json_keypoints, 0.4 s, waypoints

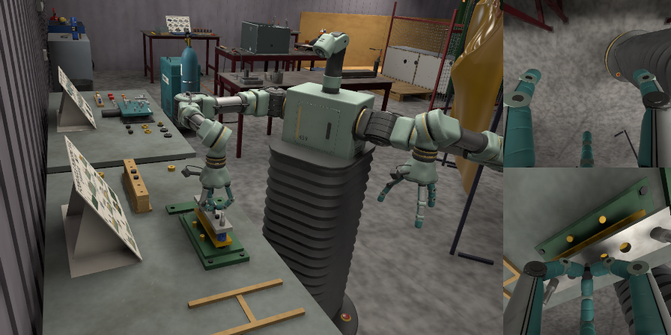R 523 -109 122, 2 1 -100, -100 1 -2, 11, tips 0 -14 132, 13 6 131, -12 7 131. L 290 403 228, 0 0 -100, 0 -100 0, 142, tips 0 82 147, 71 -41 147, -71 -41 147. Base. Camera 1349 572 753, -76 -51 -41, -58 81 7
{"right": {"points": [520.1, -110.7, 241.7, 538.4, -109.3, 122.1, 507.1, -109.1, 121.4], "thumb": [0.0, -13.6, 131.5], "index": [12.5, 6.5, 131.4], "middle": [-11.5, 6.7, 131.3]}, "left": {"points": [289.9, 403.8, 348.2, 290.2, 322.3, 228.5, 289.9, 484.4, 227.9], "thumb": [0.0, 82.0, 146.6], "index": [71.1, -41.0, 146.5], "middle": [-71.1, -41.0, 146.5]}, "base": [0.0, 0.0, 0.000]}

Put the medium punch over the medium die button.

{"right": {"points": [519.5, -110.2, 228.3, 532.3, -108.9, 108.6, 512.3, -108.7, 108.1], "thumb": [0.0, -8.8, 129.3], "index": [6.1, 2.2, 127.3], "middle": [-5.2, 3.2, 127.4]}, "left": {"points": [290.1, 403.5, 348.2, 290.3, 322.2, 228.4, 290.0, 484.3, 228.0]}}
